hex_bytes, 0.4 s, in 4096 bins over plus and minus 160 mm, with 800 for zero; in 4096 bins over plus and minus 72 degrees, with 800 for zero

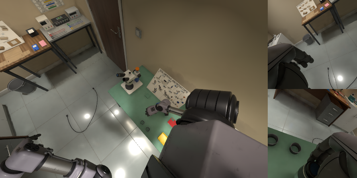R 169 946 156, 2 100 1, -94 2 -33, 29, tips 15 26 124, 23 70 125, 5 69 125, -12 65 122, -32 66 110. L -482 571 -62, 0 100 0, 84 0 -54, 96, tips 15 12 123, 26 -105 124, 5 -106 125, -16 -106 122, -40 -102 103. Base. Head -57 66. Camera 1057, 0 91 41, 100 0 0

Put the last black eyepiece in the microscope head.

47AA6A5D98B37C7724D96800800800800800800800800800800800800800800800800800800800800800000800800800800800800800800800800800800800800800800800800800800
